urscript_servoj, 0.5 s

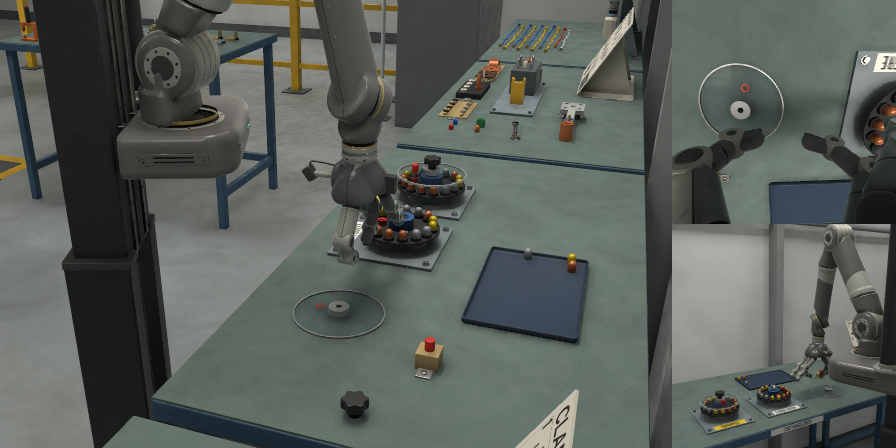R joints 15 25 -10 139 18 20 -118, 376 -132 90, 1 4 -100, 41 91 5, 45, tips 0 -36 160, 30 124 157, 0 32 159, -30 122 159. Torso joints 873. Base. Camera 316 -1314 666, 1 91 -41, 100 -2 0
servoj([0.2637, 0.4379, -0.1788, 2.4316, 0.3205, 0.3557, -2.0599])
rq_move(180)
set_thumb([0.000, -0.036, 0.160])
set_index([0.030, 0.124, 0.157])
set_middle([0.000, 0.032, 0.159])
set_ring([-0.030, 0.122, 0.159])
set_torso([0.873])
set_base([0.000, 0.000, 0.0000])

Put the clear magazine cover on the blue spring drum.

servoj([0.4651, 0.5057, -0.1450, 2.4233, 0.3784, 0.2875, -2.2319])
rq_move(178)
set_thumb([0.000, -0.036, 0.158])
set_index([0.030, 0.125, 0.158])
set_middle([0.000, 0.034, 0.160])
set_ring([-0.030, 0.125, 0.157])
set_torso([0.872])
